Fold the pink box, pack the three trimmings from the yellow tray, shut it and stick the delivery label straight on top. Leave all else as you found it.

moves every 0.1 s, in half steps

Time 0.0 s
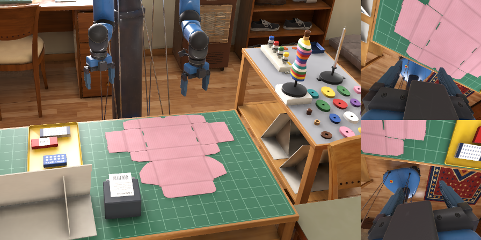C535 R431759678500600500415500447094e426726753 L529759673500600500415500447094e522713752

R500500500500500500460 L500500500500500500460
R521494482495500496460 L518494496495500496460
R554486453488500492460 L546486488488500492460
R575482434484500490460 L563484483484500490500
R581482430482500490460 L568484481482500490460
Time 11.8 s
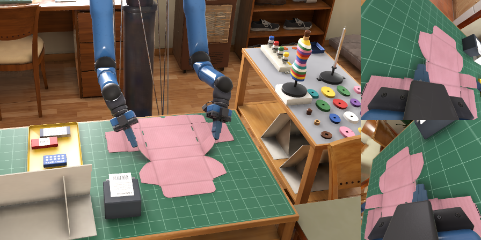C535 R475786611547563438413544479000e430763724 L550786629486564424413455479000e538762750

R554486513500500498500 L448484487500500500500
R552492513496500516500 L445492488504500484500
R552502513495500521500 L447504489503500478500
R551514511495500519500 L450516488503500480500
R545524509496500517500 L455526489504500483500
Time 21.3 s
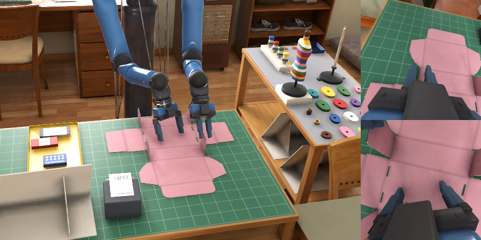C535 R508796641526590466420500440094e449760726 L541780620516571431403500477024e528755738

R500516500 L501532494
R500512500 L501532494498502500500
R500516500500500500500 L501530496
R500518500 L501520496
R500522500
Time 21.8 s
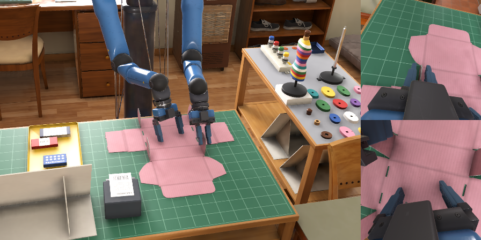C535 R508796641527589464420500440094e449760727 L541786620516570431403500477024e528756739

hold
L502500499500500500497
hold
L501504496
hold
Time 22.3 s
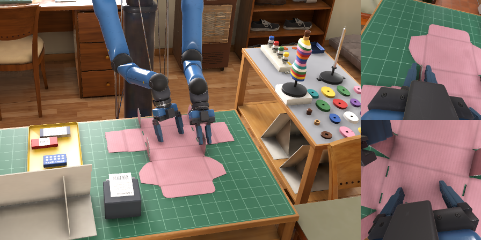C535 R508796641527589464420500440094e449760727 L541786620516570431403500477021e528756739

hold
L501502496502500500497
hold
L501502496500500500497
hold
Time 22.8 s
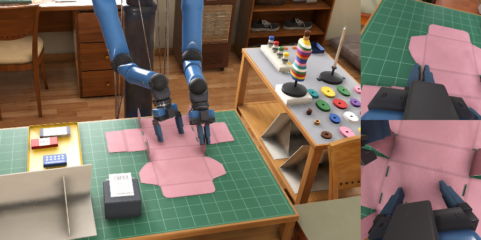C535 R508796641527589464420500440094e449760727 L541786620516570431403500477015e528756739

L500504498500500500497
hold
L503502497500500500497
L503502497
L501502496502500500497
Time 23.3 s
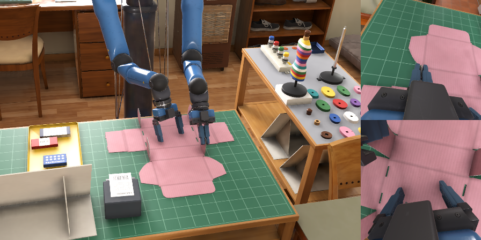C535 R508796641527589464420500440094e449760727 L541786620516570431403500477007e528756739

hold
hold
L502502500
L496492516504500501500
L490482533510500500500
L487478544512500501500
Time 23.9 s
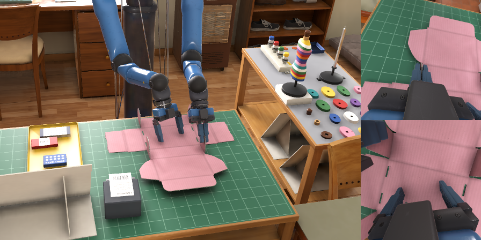C535 R508796641527590465420500440094e449760727 L540785623516572433403500478007e527757741

L486478548512500503500
L485484552512500503500
L483492553512502503500
L483502551512502501500
L483508551512502501500
